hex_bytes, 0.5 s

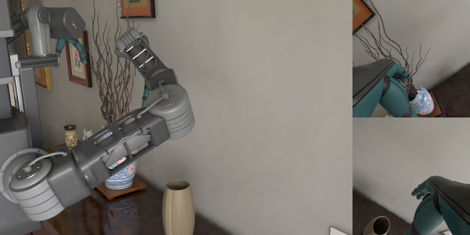R -62 341 1293, 0 100 0, 80 0 59, 96, tips 15 -12 123, 21 106 124, 4 106 125, -13 107 122. L -405 251 1547, 1 100 0, -80 1 -60, 96, tips 15 10 124, 21 -103 125, 4 -104 125, -13 -104 122. Base. Camera 1775, -1 30 96, 100 3 0

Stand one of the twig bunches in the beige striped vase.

8008008008008008000008008008008008008008008008008008008005AF6D6A08A85A465D34F780278A8057FF868810801878800801862801800800800
